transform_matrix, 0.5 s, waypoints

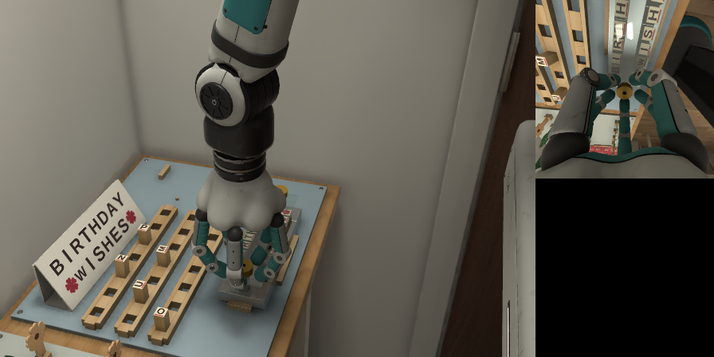R 444 -100 61, 0 0 -100, -72 69 0, 32, tips 0 -24 146, 23 -8 147, 14 20 147, -14 19 147, -23 -8 147. Base. Camera 234 445 597, 25 -78 -57, -95 -31 0
matrix: -0.691 -0.723 -0.001 0.444 -0.723 0.691 0.001 -0.100 0.000 0.002 -1.000 0.061; gripper: 0.032; thumb: 0.000 -0.024 0.146; index: 0.023 -0.008 0.147; middle: 0.014 0.020 0.147; ring: -0.014 0.019 0.147; little: -0.023 -0.008 0.147
base: 0.000 0.000 0.000

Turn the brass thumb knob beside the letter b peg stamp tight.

matrix: -0.465 -0.885 -0.003 0.445 -0.885 0.465 0.001 -0.101 0.001 0.003 -1.000 0.061; gripper: 0.030; thumb: 0.000 -0.023 0.146; index: 0.021 -0.007 0.147; middle: 0.013 0.018 0.147; ring: -0.012 0.017 0.147; little: -0.021 -0.007 0.147
base: 0.000 0.000 0.001
